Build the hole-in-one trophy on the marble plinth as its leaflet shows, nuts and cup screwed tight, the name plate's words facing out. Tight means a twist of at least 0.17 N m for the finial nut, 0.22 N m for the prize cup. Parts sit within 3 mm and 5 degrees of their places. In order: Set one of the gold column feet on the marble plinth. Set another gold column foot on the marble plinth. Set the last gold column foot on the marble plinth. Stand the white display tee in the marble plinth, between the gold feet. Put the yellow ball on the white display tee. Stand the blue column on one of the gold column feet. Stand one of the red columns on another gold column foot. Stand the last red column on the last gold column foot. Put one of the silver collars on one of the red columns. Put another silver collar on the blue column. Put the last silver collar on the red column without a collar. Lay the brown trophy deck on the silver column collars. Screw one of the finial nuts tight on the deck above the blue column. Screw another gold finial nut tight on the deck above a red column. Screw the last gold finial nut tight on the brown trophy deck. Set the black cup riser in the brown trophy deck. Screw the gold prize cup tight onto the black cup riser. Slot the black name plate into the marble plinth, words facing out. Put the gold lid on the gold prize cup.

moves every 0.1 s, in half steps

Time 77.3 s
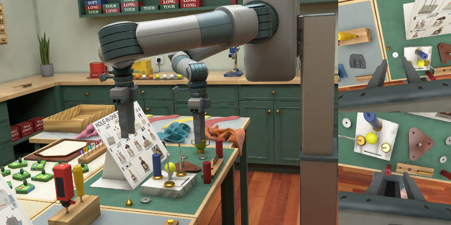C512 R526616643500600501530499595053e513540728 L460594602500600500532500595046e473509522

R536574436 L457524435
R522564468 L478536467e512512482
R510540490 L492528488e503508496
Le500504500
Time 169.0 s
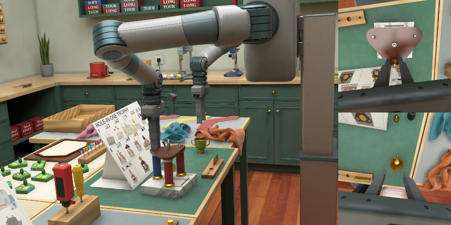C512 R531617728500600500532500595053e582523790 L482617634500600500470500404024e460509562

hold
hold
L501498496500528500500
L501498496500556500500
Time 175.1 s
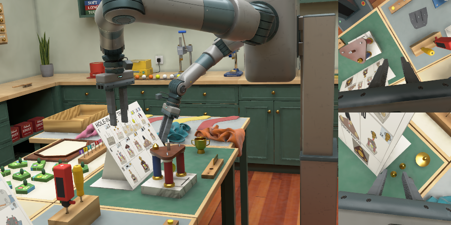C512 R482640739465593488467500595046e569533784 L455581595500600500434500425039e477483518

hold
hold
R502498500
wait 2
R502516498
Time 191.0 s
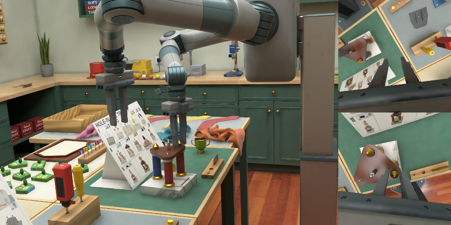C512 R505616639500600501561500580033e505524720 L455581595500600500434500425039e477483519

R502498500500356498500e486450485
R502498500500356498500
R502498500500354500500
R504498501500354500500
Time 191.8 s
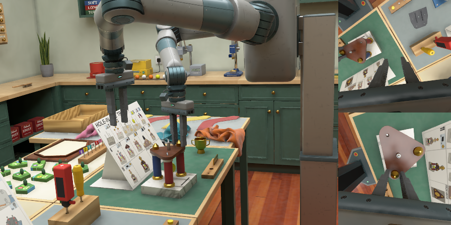C512 R505616639500600500420500560033e502510714 L455581595500600500434500425039e477483519

hold
hold
hold
R504498503500498500500
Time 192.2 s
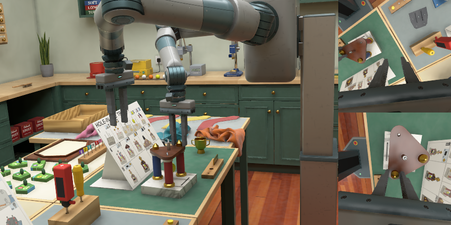C512 R505616639500600500411500545033e501507712 L455581595500600500434500425039e477483519

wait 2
R502498500
R502498500500500500467
hold
R504498501500520500500
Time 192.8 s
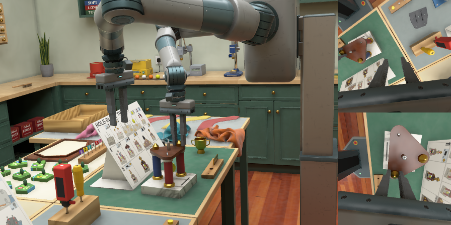C512 R505616639500600500411500545024e501507712 L455581595500600500434500425039e477483519

R504498501500562500500
R504498501500602500500
R504498501500630500500
R504500501500640502500
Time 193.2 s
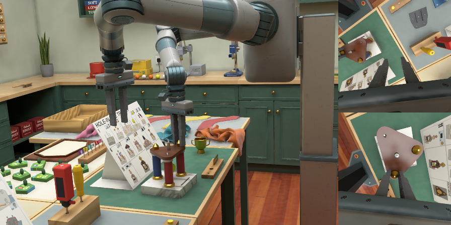C512 R505616639500600500437500578024e502511714 L455581595500600500434500425039e477483519

R504500501500642502500
R504500501500642502500e510544520
R504500501500642500500
R504500501498644500500
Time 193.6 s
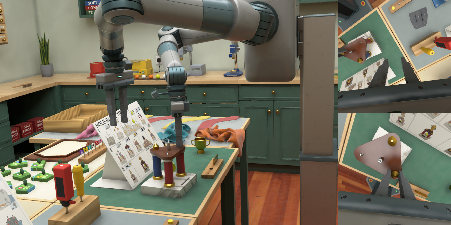C512 R505616639500600501510499600024e503517717 L455581595500600500434500425039e477483519

R504500501498644500500
R504500501498644500500e514544515
R504500501498644502500
R504500501500644502500
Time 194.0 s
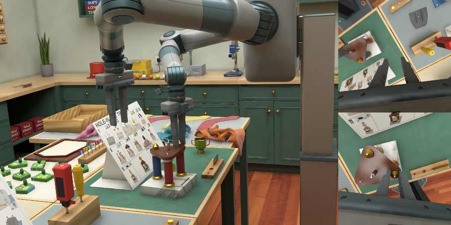C512 R505616639500600500577500563024e505524720 L455581595500600500434500425039e477483519

R504500501500644502500
R504500501500642500500
R504500501498642500500
R504500501498642502500
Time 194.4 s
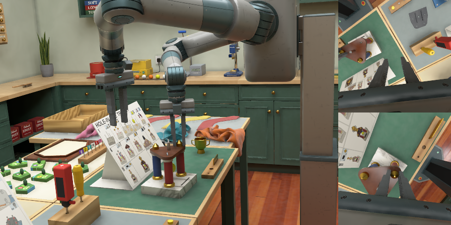C512 R505616639500600501600500490024e508533721 L455581595500600500434500425039e477483519

R504500501498644502500
R504500501500644502500
R504500501500644500500e522554504
R504500501500644500500
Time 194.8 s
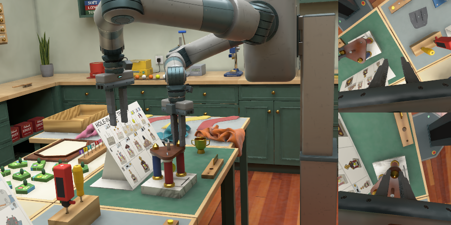C512 R505616639500600500564500423024e512542723 L455581595500600500434500425039e477483519

R504500501500644500500
R504500501500644500500
R504500501500642500500
R504500501500642502500
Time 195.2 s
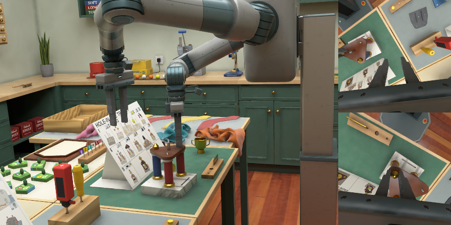C512 R505616639500600501490501400024e516551723 L455581595500600500434500425039e477483519

R504500501500642502500
R504500501500644502500
R504500501498644500500
R504500501498624500500
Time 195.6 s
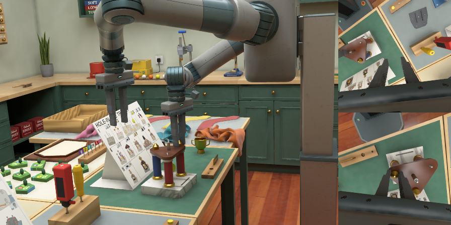C512 R505616639500600501423500436024e521561721 L455581595500600500434500425039e477483519

R504500501498582500500
R504500501500542500500
hold
hold
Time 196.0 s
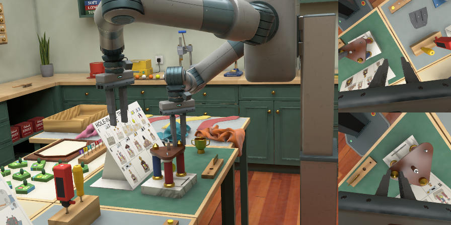C512 R505616639500600500405500467024e524566720 L455581595500600500434500425039e477483519

hold
R504500501500500500510
R504500501500492500509
R504500501500454500500
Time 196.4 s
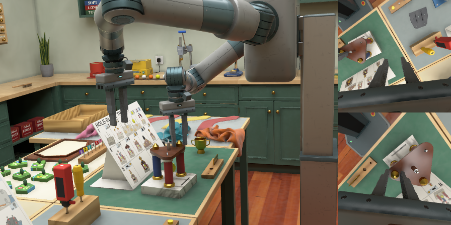C512 R505617639500600500405500467034e524566719 L455581595500600500434500425039e477483519

R502498500500410500500e471450513
R502498500500376500500
R502498502500360500500
R502498502500356500500
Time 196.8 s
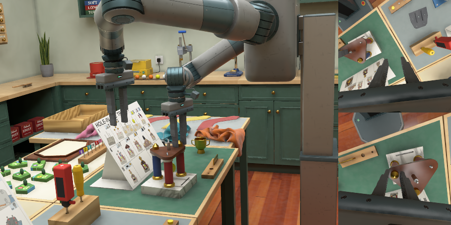C512 R505617639500600501437500422033e520558721 L455581595500600500434500425039e477483519

R502498502500354500500
R504496501500354500500
R504498501500352498500
R504498501500352498500
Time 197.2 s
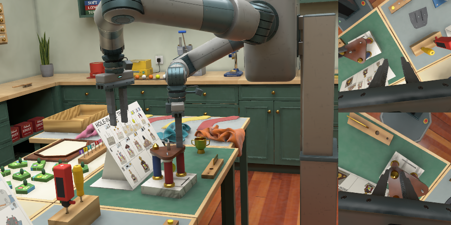C512 R505617639499600501512501401033e514548723 L455581595500600500434500425039e477483519

R502498502500352498500
R502498502498354498500
R502496502498354498500e476438500
R504498501498354498500
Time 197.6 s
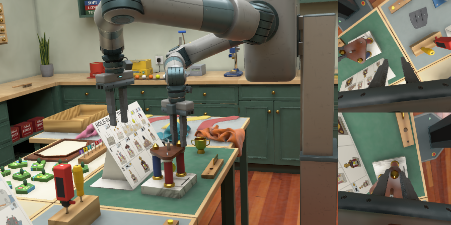C512 R505617639500600501580500440033e510539722 L455581595500600500434500425039e477483519

R504498501500354500500
R504498501500354500500
R502498500500352500500
R502498502500352500500
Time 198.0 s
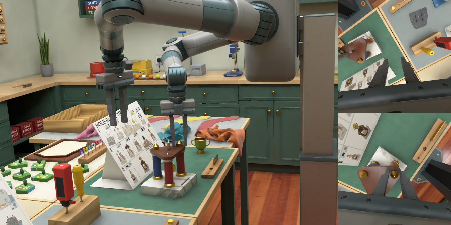C512 R505617639499600501599500515033e507530721 L455581595500600500434500425039e477483519

R502498502500352498500
R504498503500354498500e484448487
R502496500500354498500
R502498500500354500500
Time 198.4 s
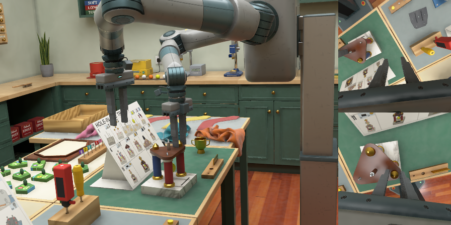C512 R505617639500600500558500582033e504522719 L455581595500600500434500425039e477483519

R504498501500354500500
R502498500500354500500
R504498503500352498500e488448477
R502498502500352498500
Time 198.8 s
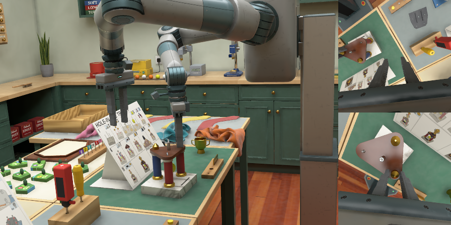C512 R505617639500600500481500598033e503515716 L455581595500600500434500425039e477483519

R502498502500352500500
R502498500500354500500
R504498501500360500500
R504498501500398500500
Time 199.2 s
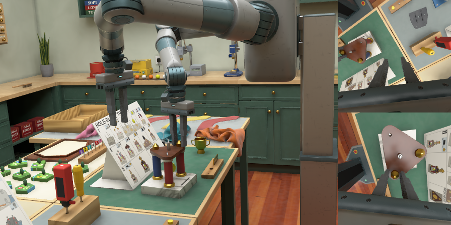C512 R505617639500600500416500555033e501508713 L455581595500600500434500425039e477483519

hold
R504498501500476500500
hold
hold
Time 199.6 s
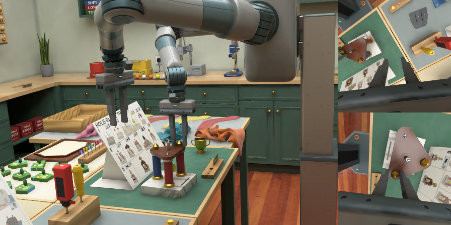C512 R505617639500600500405500532033e501506712 L455581595500600500434500425039e477483519

hold
hold
R502498502500502500467
R502498502500510500500
R504498501500546500500
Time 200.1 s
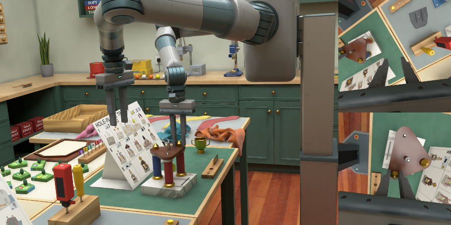C512 R505617639500600500405500533024e501506712 L455581595500600500434500425039e477483519

R504498501500588500500
R504498501500624500500
R504498501500640500500e507538518
R504498501500646500500
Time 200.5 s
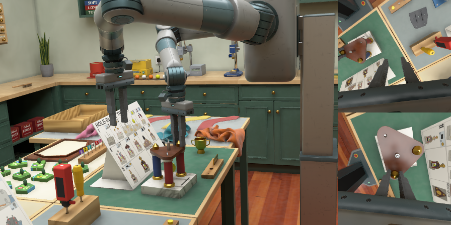C512 R505617639500600501436500577024e502511714 L455581595500600500434500425039e477483519

R504498501500646502500
R504498501500646502500
R504500501500646502500
R504500501498648500500
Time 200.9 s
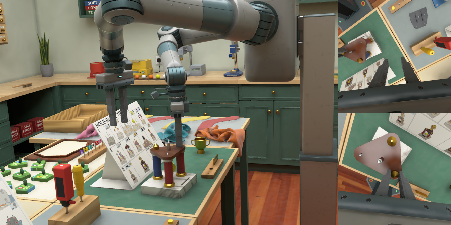C512 R505617639500600501511499599024e503517717 L455581595500600500434500425039e477483519

R504500501498648500500
R504500501498648502500e515548519
R504500501500646502500
R504500501500646502500
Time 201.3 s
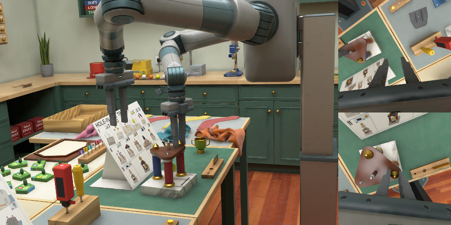C512 R505617639500600501579500561024e505525720 L455581595500600500434500425039e477483519

R504500501500646500500
R504500501498648502500
R504500501498648502500
R504500501498648502500e522554512
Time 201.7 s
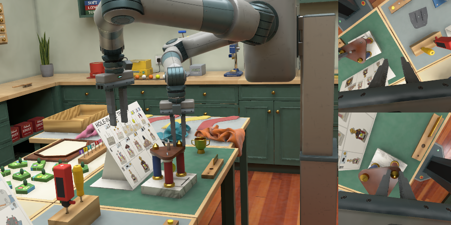C512 R505617639500600501599500485024e508533722 L455581595500600500434500425039e477483519

R504500501500648502500
R504500501500648500500
R504500501500646500500
R504500501500646500500
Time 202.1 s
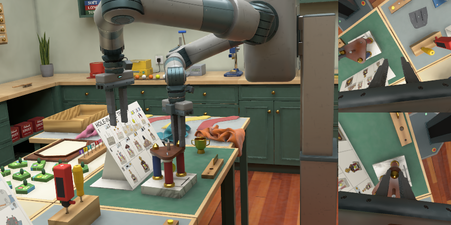C512 R505617639500600500558500418024e512542723 L455581595500600500434500425039e477483519

R504500501500646502500
R504500501500648502500
R504500501500648502500
R504500501500648500500e532562494
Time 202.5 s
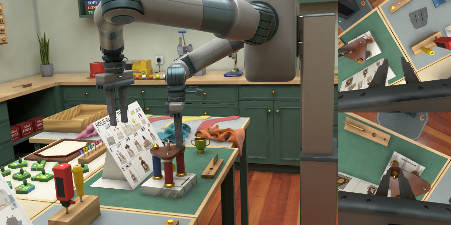C512 R505617639500600501481500402024e516552722 L455581595500600500434500425039e477483519

R504500501500646500500
R504500501500646500500
R504500501500640502500
R504500501500604502500
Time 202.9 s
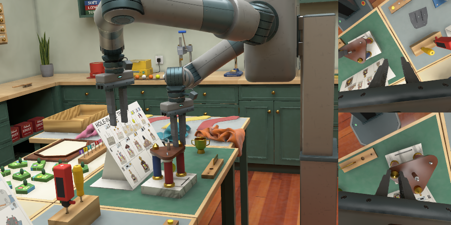C512 R505617639500600501417500445024e522562721 L455581595500600500434500425039e477483519

hold
hold
hold
hold
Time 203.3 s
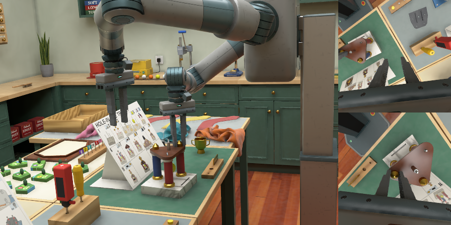C512 R505617639500600501405500468024e524566719 L455581595500600500434500425039e477483519

hold
R504500501498500500510
R504500501498492500500
R504500501500454500500
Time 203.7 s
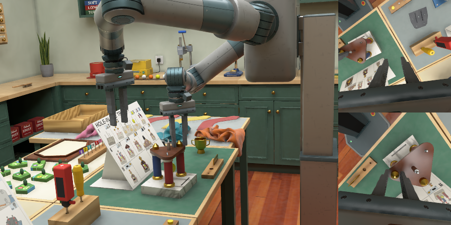C512 R505617639500600500406500466034e524566720 L455581595500600500434500425039e477483519

R502498500500412500500
R502498500500378500500
R502498500500362500500
R502498502500356500500
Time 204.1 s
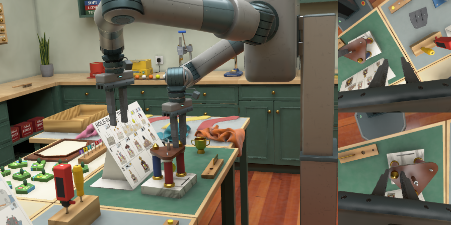C512 R505617639500600501444500417034e520559721 L455581595500600500434500425039e477483519

R504498503500356500500e463428511
R504498503500356498500
R502498500500356498500
R502498500500354498500
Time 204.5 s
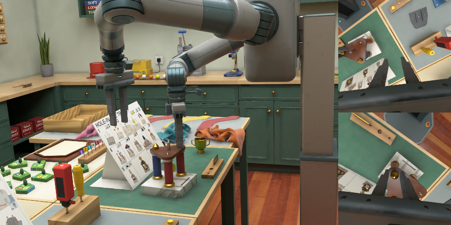C512 R505617639500600501519501402034e514548722 L455581595500600500434500425039e477483519

R502498500498354498500
R504498503498354498500
R504498503498356500500
R502498502500356500500
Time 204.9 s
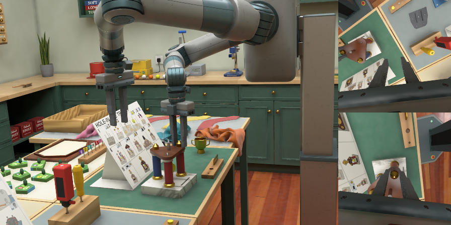C512 R505617639500600500584500445034e510539722 L455581595500600500434500425039e477483519

R502498500500356500500
R502498500500354500500e479442492
R504498501500354498500
R502498500500356498500
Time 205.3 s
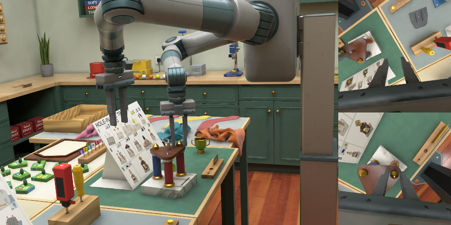C512 R505617639500600500598500522034e507530721 L455581595500600500434500425039e477483519

R502498502500356498500
R504498503500356498500
R502498502500354500500
R504498501500354500500e486452485
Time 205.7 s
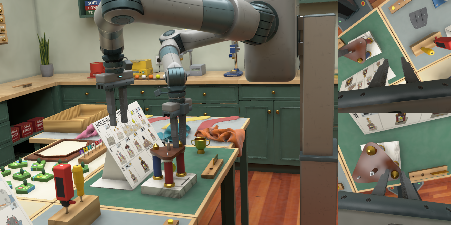C512 R505617639500600501553500585034e504522719 L455581595500600500434500425039e477483519

R504498501500354500500
R504498501500356498500
R502498500500356498500
R502498502500356498500e490452480
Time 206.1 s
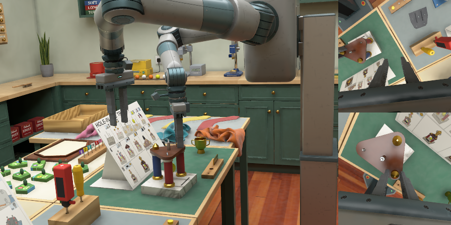C512 R505617639500600500477500597034e503515716 L455581595500600500434500425039e477483519

R502498502500356500500
R502498502500354500500
R504498501500362500500
R504498501500398500500
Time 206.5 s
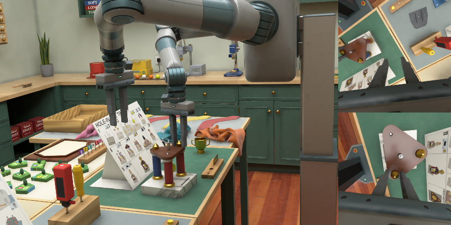C512 R505617639500600500416500554034e501508713 L455581595500600500434500425039e477483519

R504498501500442500500
hold
hold
hold
hold
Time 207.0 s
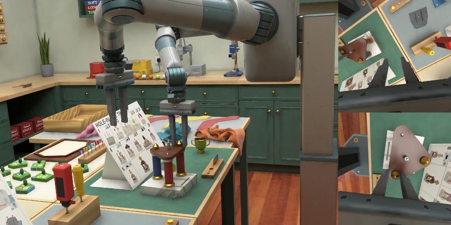C512 R505617639500600500408500539034e501506711 L455581595500600500434500425039e477483519

R502498502500500500466
R502498502500508500500
R502500502500544500500
R504500501500584500500
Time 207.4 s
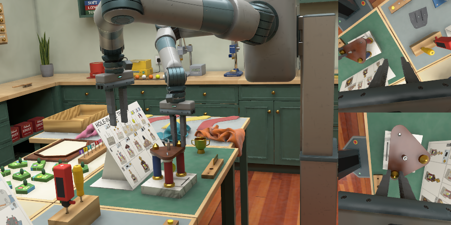C512 R505617639500600500412500548024e501507712 L455581595500600500434500425039e477483519

R504500501500616500500e505532515
R504500501500632500500
R504500501500638500500
R504498501500638502500
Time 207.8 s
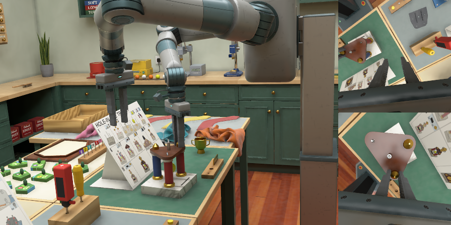C512 R505617639500600500465500594024e502512714 L455581595500600500434500425039e477483519

R504498501500638502500
R504498501500638502500
R504498501500640500500
R504498501500640500500e513546519
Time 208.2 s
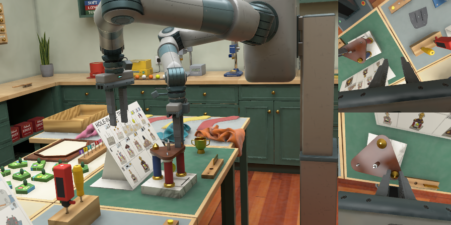C512 R505617639500600501538500592024e503519718 L455581595500600500434500425039e477483519

R504498501498640500500
R504498501498638500500
R504498501500638502500
R504498501500640502500e516546513
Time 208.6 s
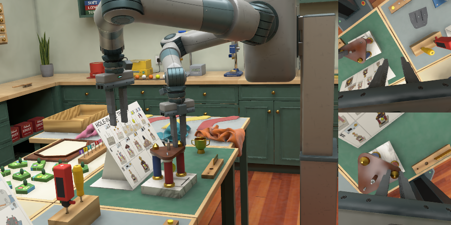C512 R505617639500600500591500541024e506527720 L455581595500600500434500425039e477483519

R504500501500640502500
R504500503500642500500
R504500503500640500500
R504500503500640500500
